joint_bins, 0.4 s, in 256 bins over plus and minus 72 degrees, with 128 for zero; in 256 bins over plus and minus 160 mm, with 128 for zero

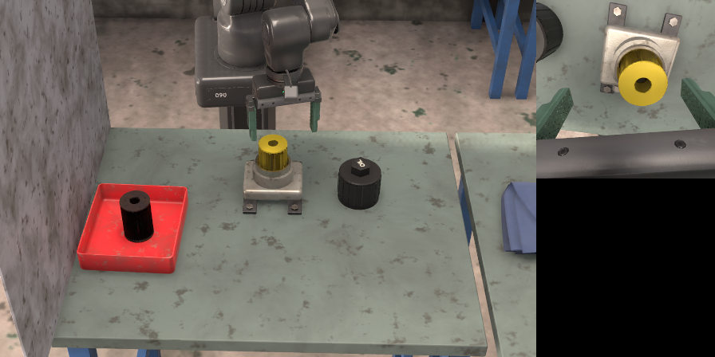R joints -14 32 88 0 60 5, 535 49 157, 0 0 -100, 16 -99 0, 110. Torso joints 432. Camera 1910 -61 1221, -76 4 -65, 6 100 -1

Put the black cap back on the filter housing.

118 131 122 128 130 73 255 128
